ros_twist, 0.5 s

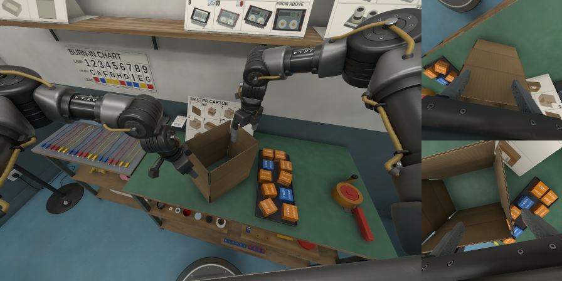R 588 -190 307, 0 0 -100, 52 -86 0, 110. L 465 46 266, 18 -29 -94, 86 51 1, 80. Base. Head -5 47. Camera 130 -8 760, 68 -6 -73, -9 -100 0

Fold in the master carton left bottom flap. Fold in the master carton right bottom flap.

right_twist: {linear: {x: 0.000, y: 0.000, z: -0.011}, angular: {x: 0.00, y: 0.00, z: 0.00}}
right_gripper: {position: 0.110}
left_twist: {linear: {x: 0.001, y: -0.003, z: 0.000}, angular: {x: 0.00, y: 0.00, z: 0.00}}
left_gripper: {position: 0.080}
cmd_vel: {linear: {x: 0.000, y: 0.000}, angular: {z: 0.000}}
head: {pan: 0.00, tilt: 0.00}
